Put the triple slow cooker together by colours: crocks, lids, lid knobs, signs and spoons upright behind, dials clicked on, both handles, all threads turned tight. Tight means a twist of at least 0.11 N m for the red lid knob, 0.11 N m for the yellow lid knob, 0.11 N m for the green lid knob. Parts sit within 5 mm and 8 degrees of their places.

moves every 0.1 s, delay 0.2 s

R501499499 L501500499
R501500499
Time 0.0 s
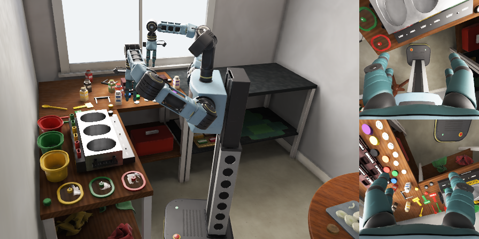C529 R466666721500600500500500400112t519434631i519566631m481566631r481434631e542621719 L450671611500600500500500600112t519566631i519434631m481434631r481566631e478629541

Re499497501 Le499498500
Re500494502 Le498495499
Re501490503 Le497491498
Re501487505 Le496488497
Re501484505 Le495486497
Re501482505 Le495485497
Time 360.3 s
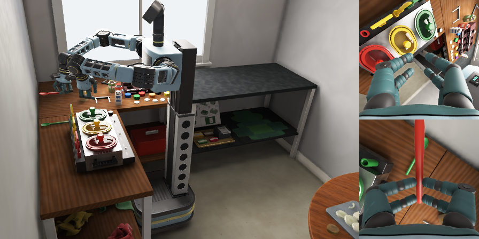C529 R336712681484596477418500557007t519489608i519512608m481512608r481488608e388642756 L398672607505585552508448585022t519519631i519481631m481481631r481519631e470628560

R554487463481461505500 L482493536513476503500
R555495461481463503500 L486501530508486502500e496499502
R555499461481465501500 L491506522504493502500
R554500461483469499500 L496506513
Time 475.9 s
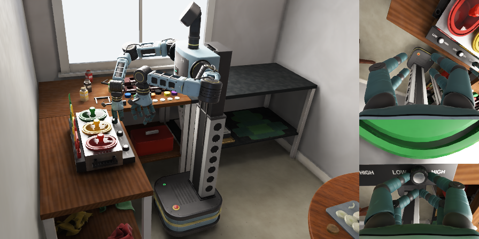C529 R421741663500600501464499593030t518477630i519523631m481506627r481493626e433655732 L467687576500600500422499562045t518531631i519469631m481470631r481530631e539635551

Rt500494501i500505500m500518504r500482504
Rt500499501m500512503r500487503
Ri500499500m500507501
Rm500504501
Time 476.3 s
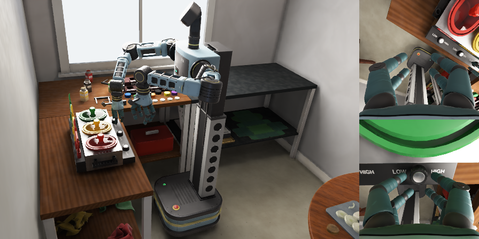C529 R421740663500600501464499593047t518468631i519531631m481523630r481478629e433655732 L467687576500600500422499562045t518531631i519469631m481470631r481530631e539635551

Rm500503500r500498500
Rr500498500
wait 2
R500492501
R500483501
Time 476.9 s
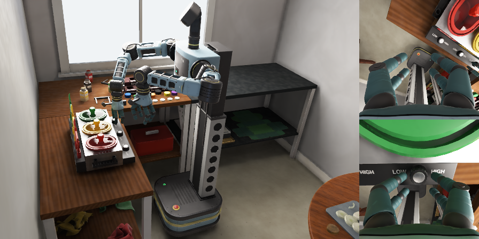C529 R421740663500600501464499593045t518469631i519531631m481530631r481470631e433655732 L467687576500600500422499562045t518531631i519469631m481470631r481530631e539635551

R500472501
R501466501
R502468501
R501474501
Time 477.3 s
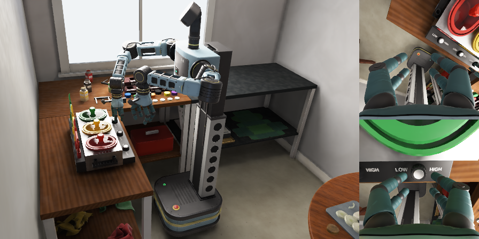C529 R421733663499600501464499593045t518469631i519531631m481530631r481470631e433652734 L467687576500600500422499562045t518531631i519469631m481470631r481530631e539635551

R501484501e499489499
Re499493497
hold
hold
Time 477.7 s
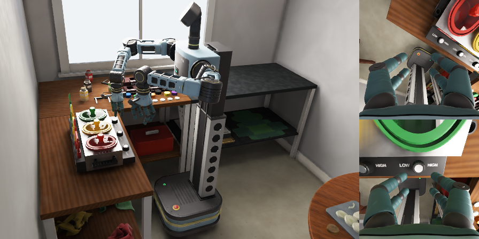C529 R421727663499600501464499593045t518469631i519531631m481530631r481470631e433649735 L467687576500600500422499562045t518531631i519469631m481470631r481530631e539635551

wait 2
Rt500497501i500503501m500504501r500496501
Rt500480501i500520501m500520501r500480501
Rt500457495i500543495m500543495r500457495
Rt500448486i500555485m500555485r500445485
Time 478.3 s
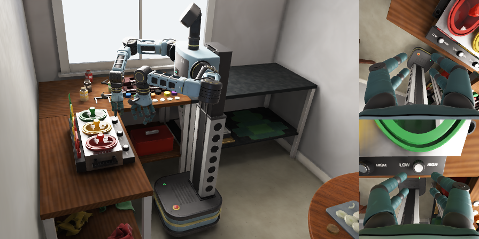C529 R421727663500600501464499593054t518464632i519534632m481535632r481465632e432648734 L467687576500600500422499562045t518531631i519469631m481470631r481530631e539636551

Rt500456481i500548480m500548480r500452480
Rt500474484m500530483r500470483
hold
hold
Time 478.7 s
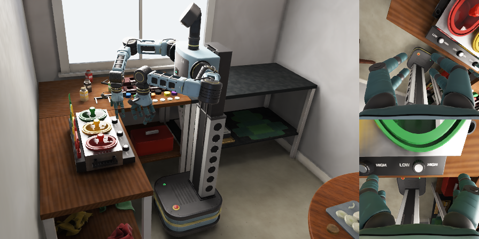C529 R421727663500600501464499593112t518410616i519589617m481589617r481411617e432648734 L467687576500600500422499562045t518531631i519469631m481470631r481530631e539636551

hold
R500492502500502500500t500513509i500487509m500487509r500513509 Lt500495500i500505500m500504500r500495500
R499484505500504500500m500487509r500513509
R495476515500508500500t500513508i500487508m500487508r500513508 Lt500495500i500505500m500504500
R490474527500511500500t500511506i500490505m500490506r500510506 Lt500495500i500505500m500504500r500495500
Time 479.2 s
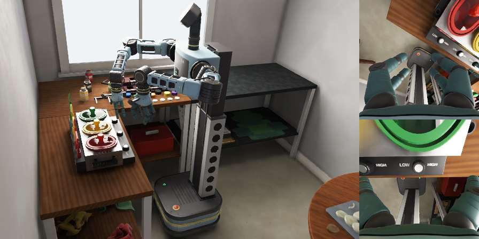C529 R421726663500600501465499594112t518412618i519588618m481589617r481411617e432647735 L467687576500600500422499562042t518529631i519471631m481471631r481529631e539636551

R483480543499517500500t500510506i500492504m500491505r500509505 Lt500495500i500505500m500504500r500495500
R477488556499522500500t500505504i500494504 Li500505500m500504500
R474495565500526500500t500504503m500495504r500506504 Lt500497499i500504499m500504499r500496499
R473498569500529500500t500501501i500498501m500496502r500503502 Lt500491497i500514495m500514496r500486496
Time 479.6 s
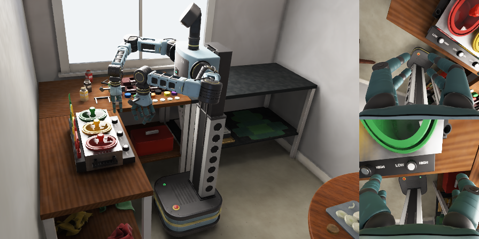C529 R417719672500600501478499598112t518426626i519575625m481576625r481424625e434644746 L467687576500600501422499562030t518523631i519476631m481476631r481523631e539636551

R473500569501532500500t500510504i500486505m500485506r500515506 Lt500496499i500505499m500504499r500495499
R473500569501534501500t500501500i500499500m500499500r500501500e522499539 Lt500492498i500513496m500512497r500488496
R473500569501535501500i500501500e522499535 Lt500505502i500494502m500495502r500507502
R472499569501536501500r500494498e521500530 Lr500507502
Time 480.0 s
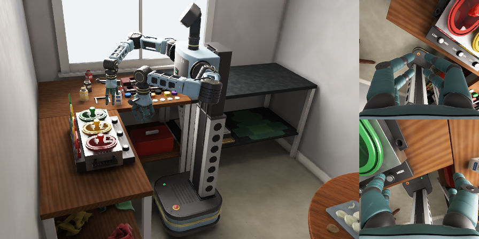C529 R406718693500600500511500599112t518431629i519568629m481567630r481432629e440645761 L466687576500600500422499562015t518516629i519485629m481484629r481514629e539636551

R472500569501536501500e519501525
R472500569501536501500
R472499569501535501500 Lm500498501
R473500569501535501500
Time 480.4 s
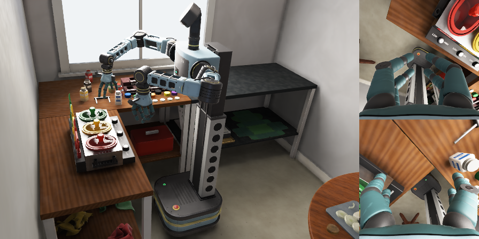C529 R396718714499600501549500587112t518429628i519572628m481571628r481428628e447645771 L467687576500600500422499562024t518521631i519480630m481481630r481520631e539636551

R473500569501533501500
R473501568501531501500
R474507564501528501500
R477516557501525501500
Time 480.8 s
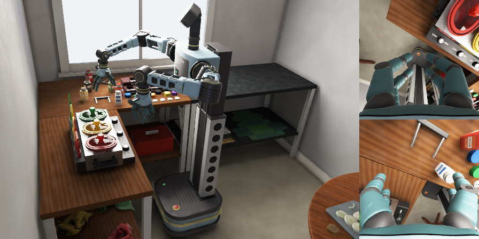C529 R387718734499600501575500566112t518428628i519572628m481571628r481428628e450646775 L466687576500600500422499562025t518521631i519480631m481479631r481521631e539636551

R483526544501520501500
R488532530501515501500
R494530516501510501500
R498524507501507501500
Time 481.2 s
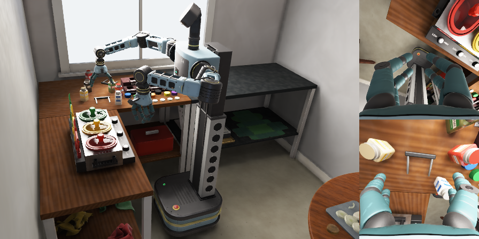C529 R378724754500600501592500539112t518428628i519572628m481572628r481428628e449649774 L466687576500600500422499562025t518521631i519479631m481479631r481521631e539636551

R500515502
hold
hold
hold
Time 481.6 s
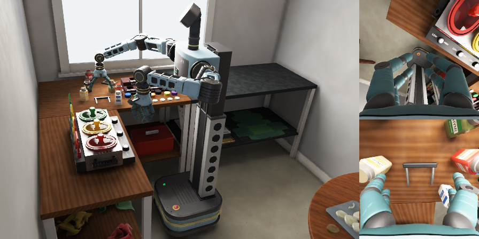C529 R376731757499600502595500532112t518428628i519572628m481572628r481428628e448651772 L466687576500600500422500562025t518521631i519479631m481479631r481521631e539636551

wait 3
R501499499
hold
hold
R502505499i500496502m500498501r500505502
R503512499t500508503i500485505m500487505r500517506
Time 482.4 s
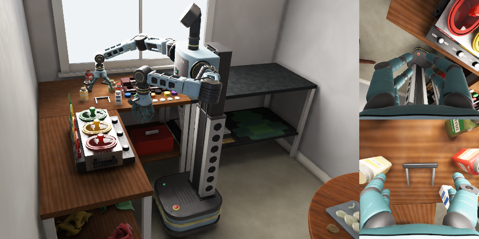C529 R376732756499600502595500532112t518428628i519572628m481572628r481428628e448651772 L466687576500600500422500562025t518521631i519479631m481479631r481521631e539636551

R503523499t500501501i500495502m500497502r500507503e493506492
R503531499t500510504i500483505m500484505r500518505
R503535499t500498500i500506498m500505499r500493498
R504536499501499500500m500505498r500492497
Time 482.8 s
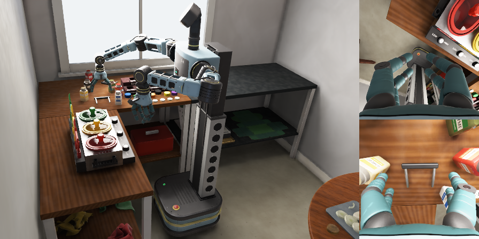C529 R377736756499600502595500532112t518432629i519564631m481565631r481437632e446653770 L466687576500600500422499562025t518521631i519479631m481479631r481521631e539636551

R503531499
R502526500
R501520500
R502515500
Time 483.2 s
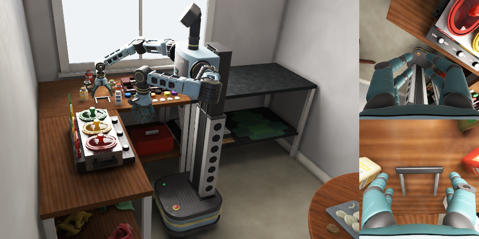C529 R377748756500600503595500532112t518431630i519568630m481568630r481432630e445657767 L466687576500600500422500562025t518521631i519479631m481479631r481521631e539635551

R502509500
hold
hold
hold
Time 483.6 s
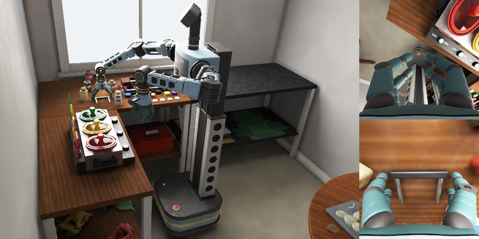C529 R378752756499600503595500532112t518431629i519569629m481569629r481431629e444659765 L466687576500600500422500562025t518521631i519479631m481479631r481521631e539635551

hold
Rt500511502i500489502m500489502r500511502
hold
Rt500508501
Rt500504501i500492502m500493502r500506502
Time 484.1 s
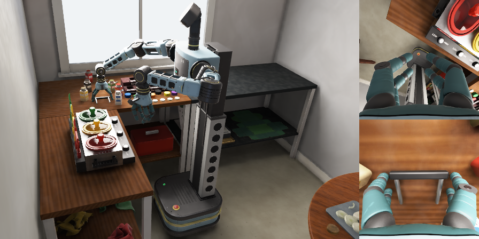C529 R378753756499600503595500532112t518436631i519565630m481565630r481435630e444660765 L466687576500600500422500562025t518521631i519479631m481479631r481521631e539635551

Rt500513503i500477505m500481504r500517504
Rt500523504i500463504m500468503r500530503
R501495500t500527504i500458503m500466502r500534502
R501489500t500528504r500531502
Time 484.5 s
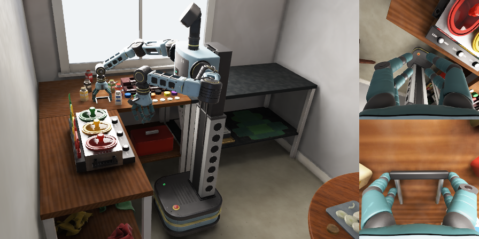C529 R378753756499600503595500532108t518438630i519562631m481556632r481443632e444659765 L467687576500600500422500562025t518521631i519479631m481479631r481521631e539635551

R500477500500499500500t500527504m500469501
R501464500500498500500t500526504i500460503
R501451499501493501500
R502440499503487501500
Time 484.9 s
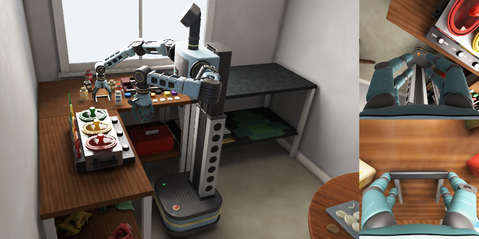C529 R377749756499600503594500533106t518439631i519562631m481555633r481445633e445658766 L466687576500600500422500562025t518521631i519479631m481479631r481521631e539636551

R502432499505480502500
R502427499506475503500
R502426499506471503500
R502427498506469504500r500529501
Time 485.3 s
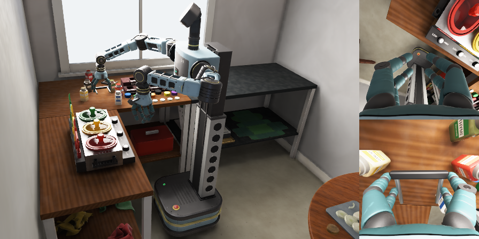C529 R378727756496600507587500550107t518439631i519562631m481555633r481445633e450649775 L466687576500600500422500562025t518521631i519479631m481479631r481521631e539635551

R504431495506468504500
R506435489506467505500
R510441482505467506500
R513448474505466506500
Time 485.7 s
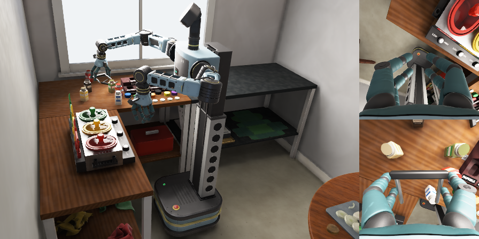C529 R378707755489599510568501574107t518439631i519562631m481555633r481445633e454645779 L466687576500600500422500562025t518521631i519479631m481479631r481521631e539635551

R516456467504466507500
R519466461503466507500
R521475457502467507500
R521483454502467507500
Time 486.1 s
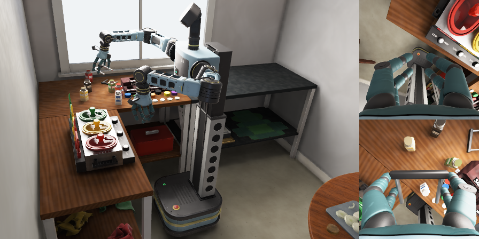C529 R382691747478597508536500593107t518439631i519562631m481555633r481445633e459643783 L466687576500600500422500562025t518521631i519479631m481479631r481521631e539635551

R522490452501467507500t500527503i500459502r500528501 L500498503501501501500
R522495451500466507500 L497497508502502502500
R523498451499466507500 L493494515504504504500
R523500452498466507500e504499502 L489490524506506507500
